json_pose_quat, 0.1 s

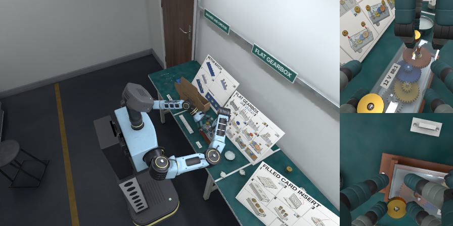R 531 -71 99, -14 -3 -99, -20 98 0, 16, tips 19 -16 131, 19 16 131, -19 19 131, -19 -18 131. L 535 18 88, 38 -76 -53, -90 -44 0, 75, tips 19 45 131, 19 -46 131, -19 -40 132, -19 40 132. Base. Camera -24 -658 1259, 24 60 -76, 91 -42 -4
{"right": {"position": [0.531, -0.071, 0.099], "rotation": [0.069, 0.099, -0.993, 0.006], "gripper": 0.016, "thumb": [0.019, -0.016, 0.131], "index": [0.019, 0.016, 0.131], "middle": [-0.019, 0.019, 0.131], "ring": [-0.019, -0.018, 0.131]}, "left": {"position": [0.535, 0.018, 0.088], "rotation": [0.255, 0.742, -0.463, 0.413], "gripper": 0.075, "thumb": [0.019, 0.045, 0.131], "index": [0.019, -0.046, 0.131], "middle": [-0.019, -0.040, 0.132], "ring": [-0.019, 0.040, 0.132]}, "base": [0.000, 0.000, 0.000]}

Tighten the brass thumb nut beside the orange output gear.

{"right": {"position": [0.532, -0.060, 0.099], "rotation": [0.069, -0.192, -0.979, -0.014], "gripper": 0.009, "thumb": [0.019, -0.012, 0.129], "index": [0.019, 0.010, 0.128], "middle": [-0.019, 0.011, 0.128], "ring": [-0.019, -0.010, 0.128]}, "left": {"position": [0.534, 0.018, 0.088], "rotation": [0.253, 0.745, -0.458, 0.414], "thumb": [0.019, 0.046, 0.131], "middle": [-0.019, -0.026, 0.131], "ring": [-0.019, 0.025, 0.131]}, "base": [0.000, 0.000, -0.001]}
